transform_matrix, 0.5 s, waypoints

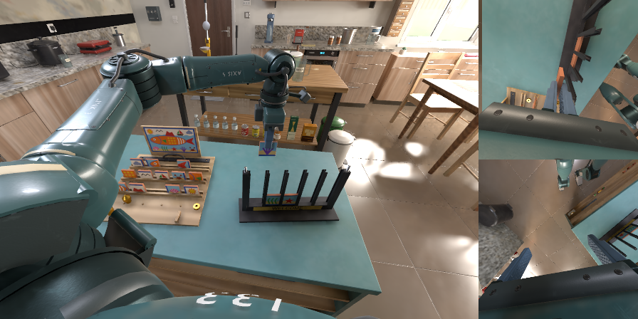R 320 -240 418, 0 0 -100, 0 100 0, 110. L 526 237 256, 0 1 -100, -83 -56 0, 7. Base. Head 34 40. Camera 100 48 577, 63 43 -64, 56 -83 0
right matrix: -1.000 0.000 0.000 0.320 0.000 1.000 -0.001 -0.240 0.000 -0.001 -1.000 0.418; gripper: 0.110
left matrix: 0.564 -0.826 -0.002 0.526 -0.826 -0.564 0.009 0.237 -0.009 -0.003 -1.000 0.256; gripper: 0.007
base: 0.000 0.000 0.000
head: 0.599 0.700

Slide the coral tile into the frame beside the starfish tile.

right matrix: -1.000 0.000 0.000 0.320 0.000 1.000 0.000 -0.240 0.000 0.000 -1.000 0.418
left matrix: 0.578 -0.816 -0.002 0.558 -0.816 -0.578 0.004 0.089 -0.004 -0.001 -1.000 0.255; gripper: 0.000
head: 0.598 0.700
